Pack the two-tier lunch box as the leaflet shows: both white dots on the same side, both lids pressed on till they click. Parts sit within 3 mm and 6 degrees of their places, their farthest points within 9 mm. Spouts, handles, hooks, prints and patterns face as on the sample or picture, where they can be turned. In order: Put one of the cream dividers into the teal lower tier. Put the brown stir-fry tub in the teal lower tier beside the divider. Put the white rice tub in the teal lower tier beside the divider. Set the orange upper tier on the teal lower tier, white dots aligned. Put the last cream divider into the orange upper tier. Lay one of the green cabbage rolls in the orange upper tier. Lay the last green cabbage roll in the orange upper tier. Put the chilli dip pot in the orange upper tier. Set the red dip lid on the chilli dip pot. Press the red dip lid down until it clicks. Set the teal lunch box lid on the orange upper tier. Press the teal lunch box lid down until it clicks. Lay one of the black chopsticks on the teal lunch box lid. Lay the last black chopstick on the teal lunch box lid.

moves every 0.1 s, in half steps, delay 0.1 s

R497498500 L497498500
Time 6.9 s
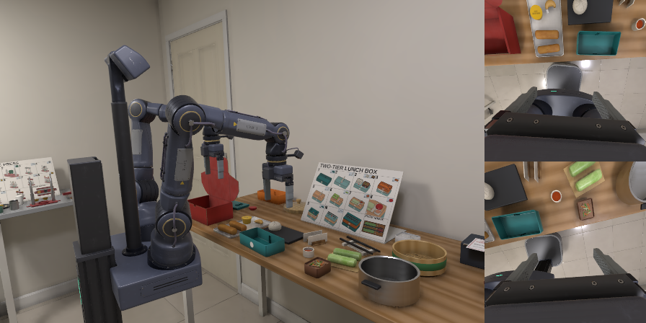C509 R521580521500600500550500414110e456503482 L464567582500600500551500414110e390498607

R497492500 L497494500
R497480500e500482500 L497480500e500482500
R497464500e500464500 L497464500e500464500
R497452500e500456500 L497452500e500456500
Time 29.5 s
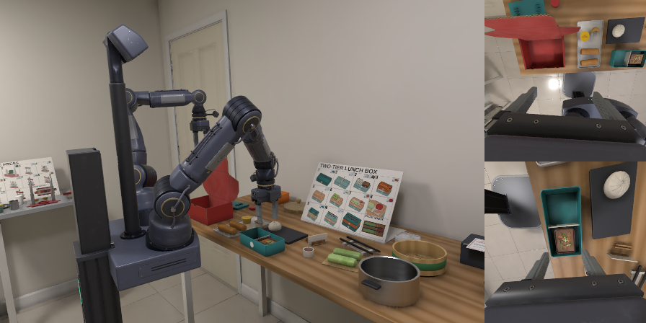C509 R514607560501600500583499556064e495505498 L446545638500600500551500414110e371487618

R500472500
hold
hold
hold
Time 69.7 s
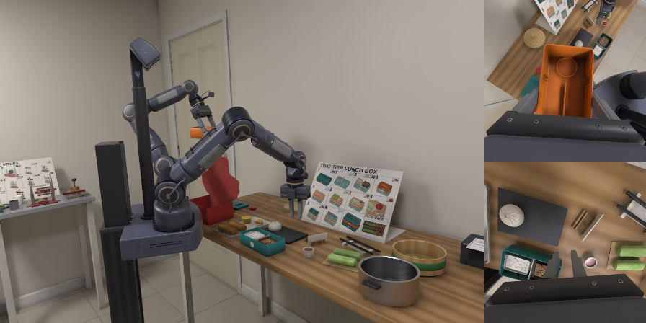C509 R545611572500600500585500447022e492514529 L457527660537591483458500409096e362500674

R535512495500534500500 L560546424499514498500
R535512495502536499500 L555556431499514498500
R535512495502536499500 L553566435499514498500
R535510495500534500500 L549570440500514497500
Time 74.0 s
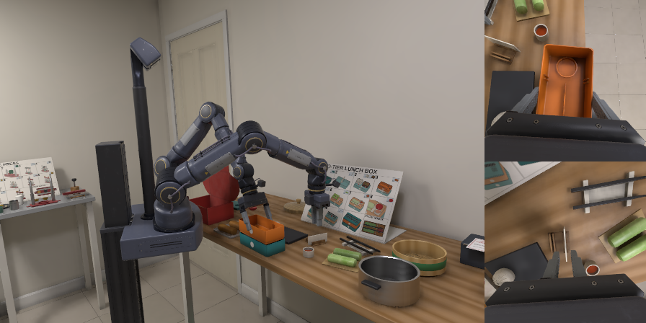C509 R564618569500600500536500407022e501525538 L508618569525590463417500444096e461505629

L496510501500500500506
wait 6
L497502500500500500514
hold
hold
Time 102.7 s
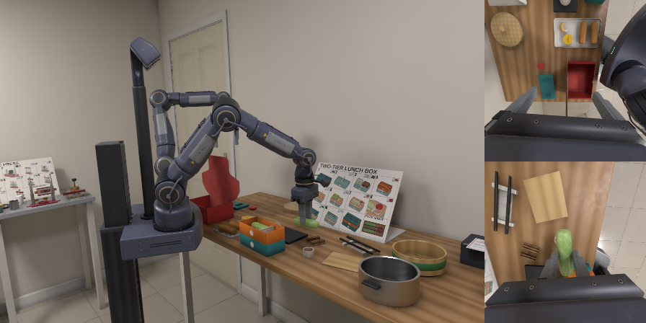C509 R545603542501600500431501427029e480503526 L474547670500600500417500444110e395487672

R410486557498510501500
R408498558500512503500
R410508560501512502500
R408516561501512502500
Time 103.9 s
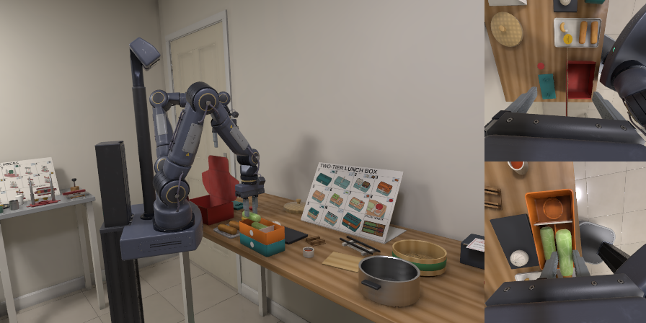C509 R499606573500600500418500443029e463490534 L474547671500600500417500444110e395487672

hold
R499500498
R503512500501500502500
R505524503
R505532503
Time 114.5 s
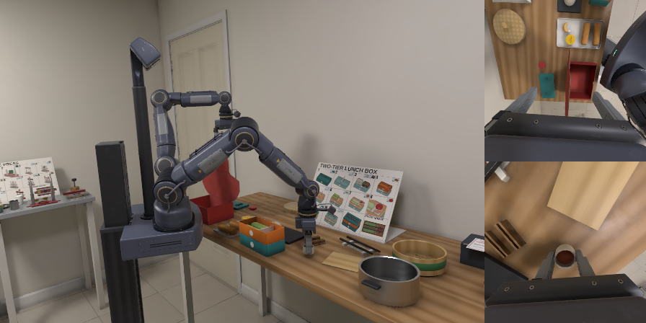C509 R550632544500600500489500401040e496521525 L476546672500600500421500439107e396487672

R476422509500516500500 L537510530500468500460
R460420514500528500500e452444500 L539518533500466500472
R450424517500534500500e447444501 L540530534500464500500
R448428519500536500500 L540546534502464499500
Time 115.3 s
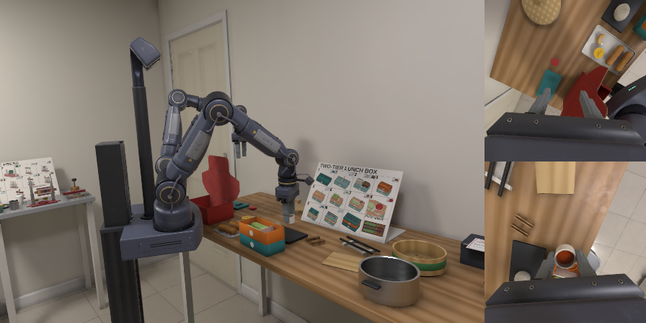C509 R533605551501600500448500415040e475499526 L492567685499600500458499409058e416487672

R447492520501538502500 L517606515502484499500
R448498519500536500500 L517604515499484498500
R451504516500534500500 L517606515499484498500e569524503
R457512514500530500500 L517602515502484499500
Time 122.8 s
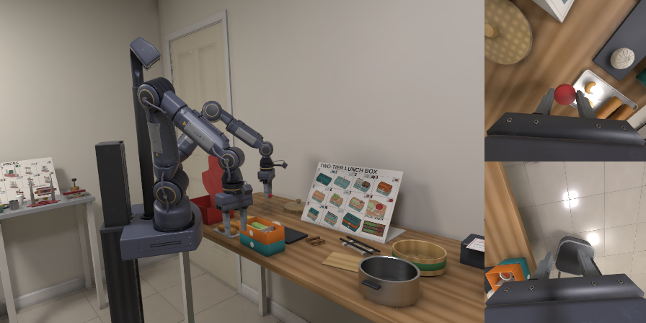C509 R486596501500600500418500443048e429486518 L523608647500600501462501408042e460503655

L531470398497518500500
L523476394499518498500
L510484392500520500500
L499494393500520500500
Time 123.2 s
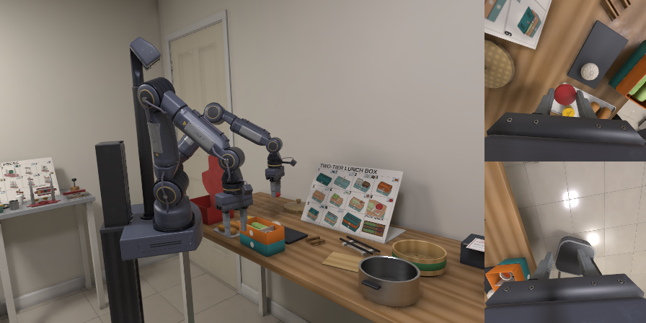C509 R486596501500600500418500443048e429486518 L530602625500600500450500413042e464506645

L489500391499520498500
L479506394499520498500
L473510396500520500500
R498498501 L469514394500520500500
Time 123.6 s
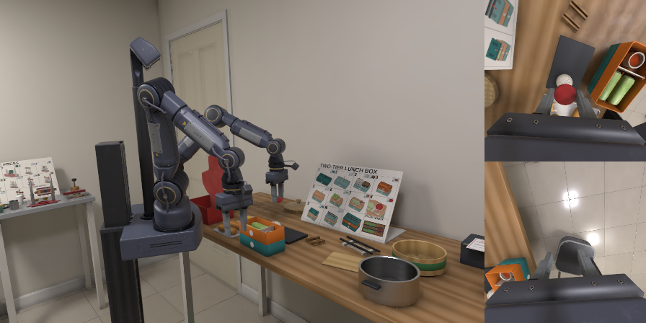C509 R486596501500600500417500443048e429486518 L529602601500600500437500422042e466509633

L469514397499520498500
L467516398499520498500
L469516397500520500500
L470514406500518500500
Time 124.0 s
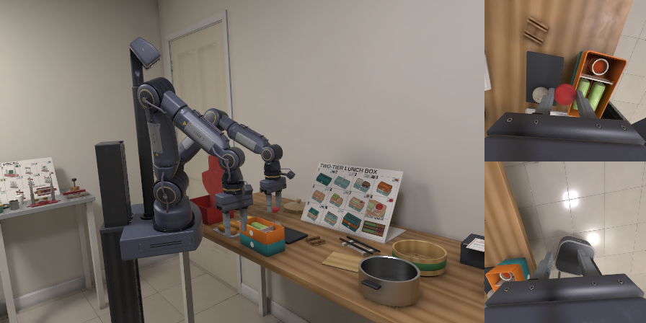C509 R486596501500600500417500444048e429486518 L522605577500600500426501433042e466513620

L472512417498516501500
L480508439497512500500
L487504462499508498500
R497498503 L492500481
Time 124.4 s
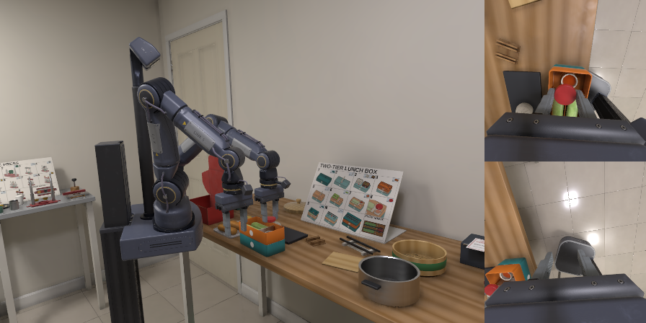C509 R486596501500600500418500443048e429486518 L517608559500600500419500442042e465518609

hold
hold
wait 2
L498498504
L497498505
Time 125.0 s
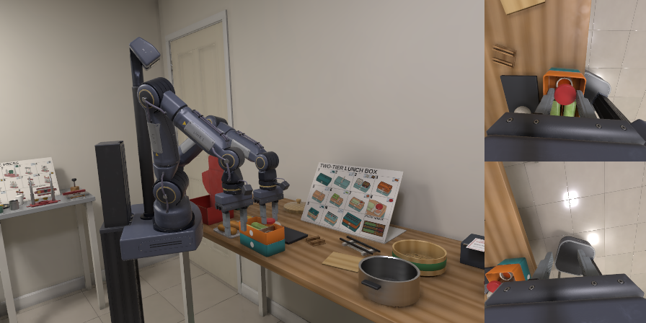C509 R486596501500600500418500443048e429486518 L516608556500600500418500443042e465519608

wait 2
L498498501
hold
L498504501
L498514501
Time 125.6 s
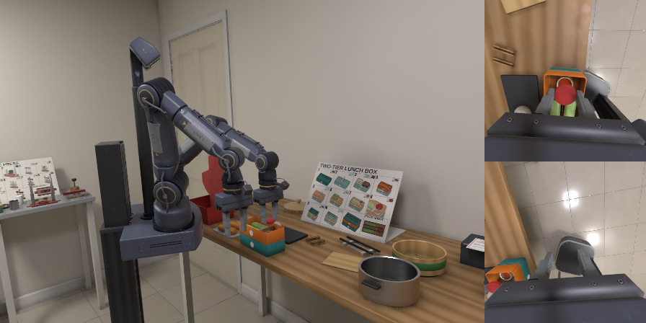C509 R486596501500600500417500443048e429486518 L516608557500600500418500443042e465519608

L500524503
L500530503
L498530501
L497528500e503514488
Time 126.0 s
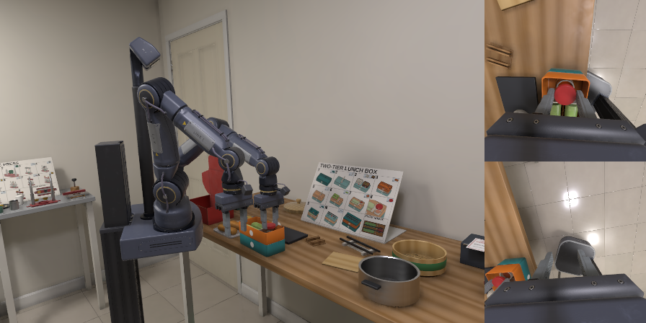C509 R486596501500600500418500443048e429486518 L516614557500600500418500443042e466521607

L498524501
L497516503
L497508503
hold
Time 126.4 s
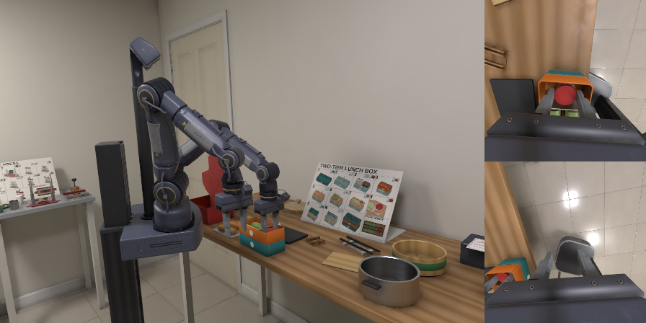C509 R486596501500600500418500443048e429486518 L516619557500600500418500443042e467523606

L498500501
hold
hold
L498500501500500500510
L498500501500500500508
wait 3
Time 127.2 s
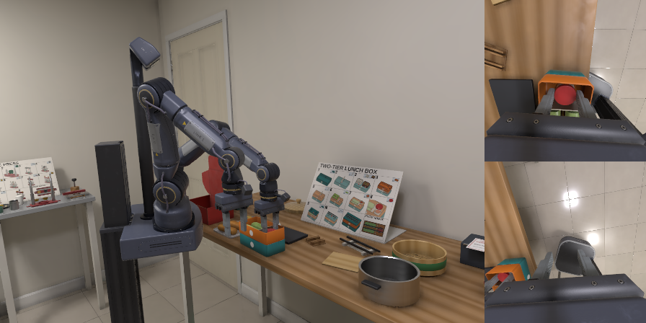C509 R486596501500600500418500443048e429486518 L517619557500600500418500443042e467524606

hold
L496492501
L496484501
L497478500
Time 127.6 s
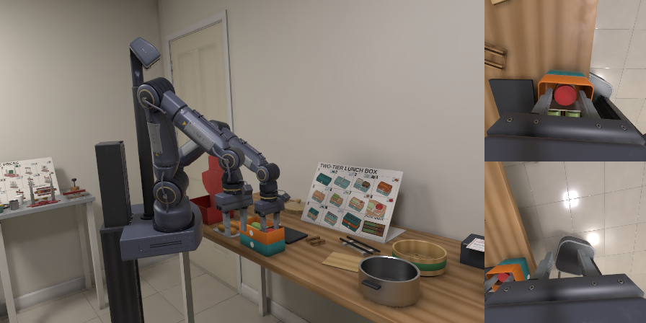C509 R486596501500600500418500443048e429486518 L516619557500600500418500443050e467524606

L498476501
L498480501
hold
hold
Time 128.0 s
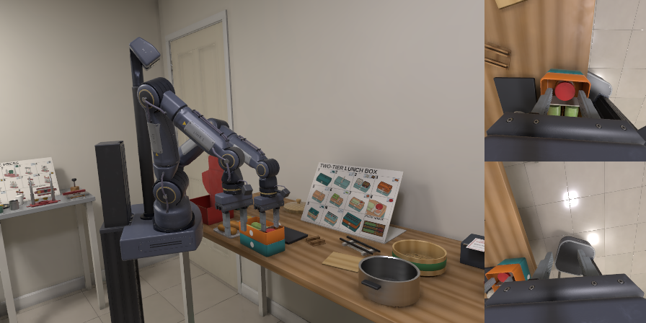C509 R486596501500600500418500443048e429486518 L516615557500600500418500443050e466522606

L498498501500500500464
hold
hold
hold
hold
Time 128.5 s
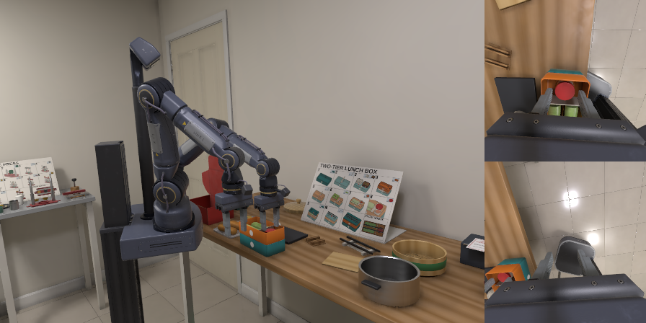C509 R486596501500600500418500443048e429486518 L517614557500600500418500443049e466522606

hold
hold
hold
L497500503
L497504503
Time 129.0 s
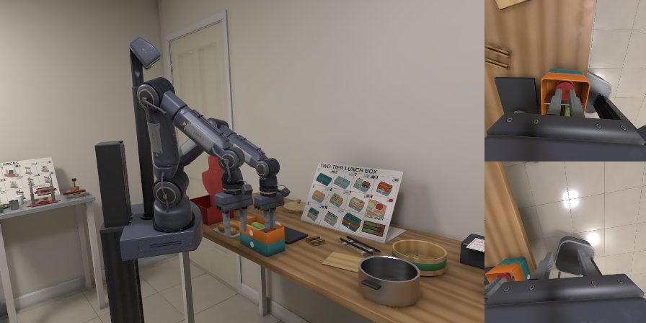C509 R486596501500600500418500443048e429486518 L516614557500600500418500443014e466522606

L498508501
L498512501
L498510501
L497504503
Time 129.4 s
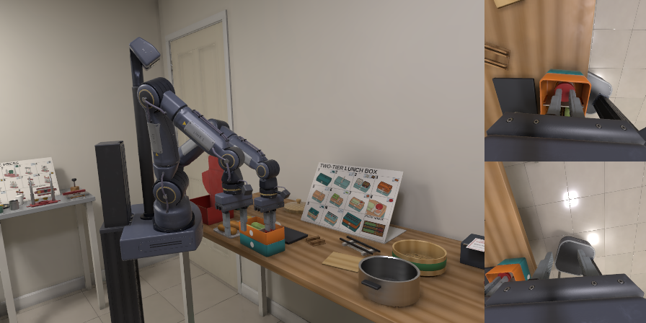C509 R486596501500600500417500443048e429486518 L516617557500600500418500443014e466523606

L497504503
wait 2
L497508503
L497512503
L497516503
L497522503
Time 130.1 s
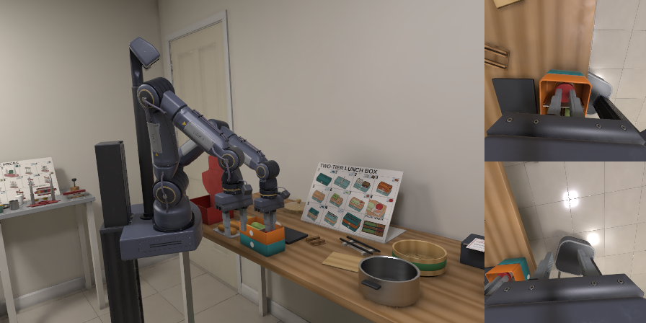C509 R486596501500600500418500443048e429486518 L517617557500600500418500443014e467523606

L497526503
L497528503
hold
hold
L497514503
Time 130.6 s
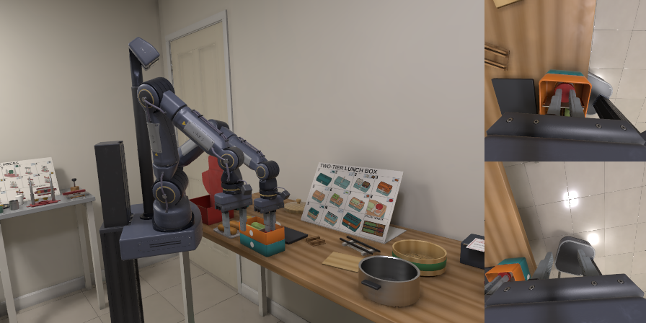C509 R485596501500600500417500444048e429486518 L516617557501600500418500443014e467523606

L497498503
L497472503
L498446507
L495430529500500500500
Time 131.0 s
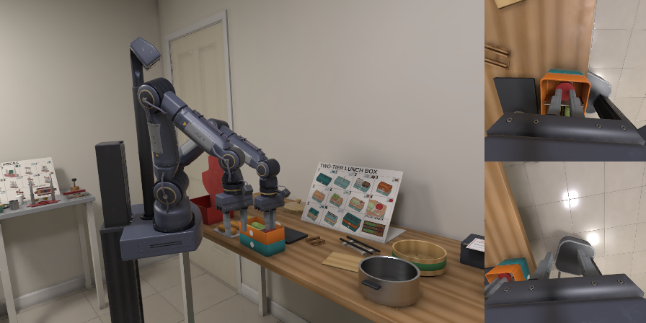C509 R486596501500600500417500444048e429486518 L517613557500600500418500443014e466522606

L493432555501500502540
L494444582503498503540
L492462599503496503540
L491468604503496503540
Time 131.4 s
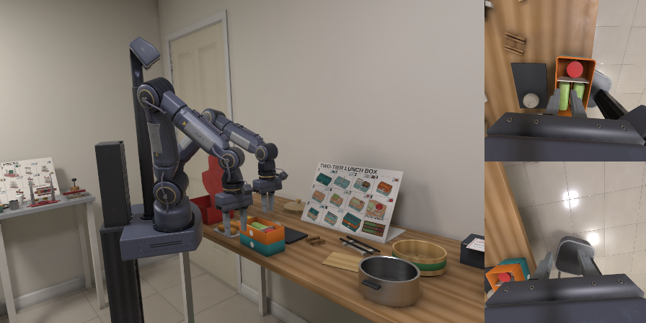C509 R486596501500600500418500443048e429486518 L516601570499600501418500443027e463512615

L491468604504498502540
L491468604505498503540
L491470604504498505540
L491470604503496503540
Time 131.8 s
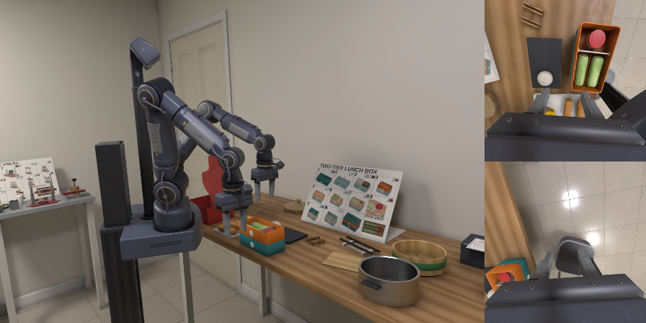C509 R486596501500600500417500443048e429486518 L514594593496600504419499441068e459503630

L493468606504496502535
L490468606504498502500
L490470603504498505500
L493468606504496505500
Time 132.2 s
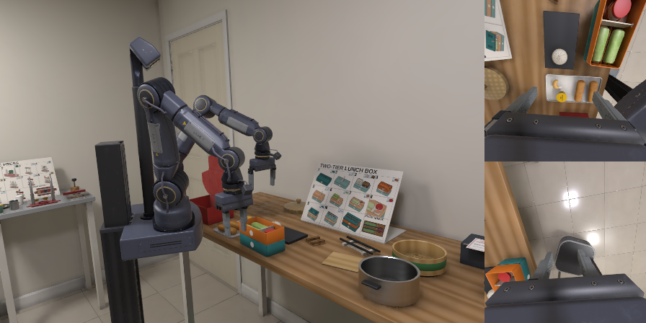C509 R486596501500600500417500443048e429486518 L513587616495600506421499439110e453497643

L493470603504496502500
L491468604504498502500
L490468606504498502500
L493470606504498502500
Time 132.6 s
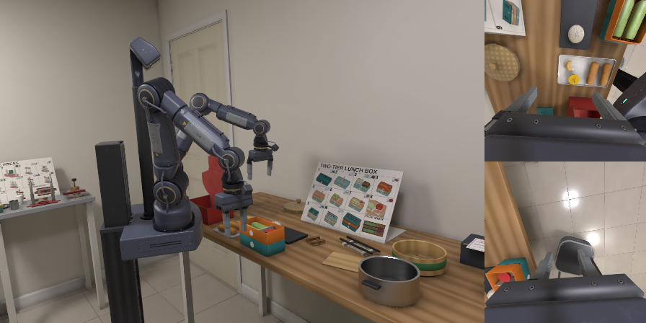C509 R486596501500600500417500444048e429486518 L512581639492599508422499437110e447494654

L491470604504496505500
L492468602504496505500
L491470604504498502500
L486480604504498502500e485498523
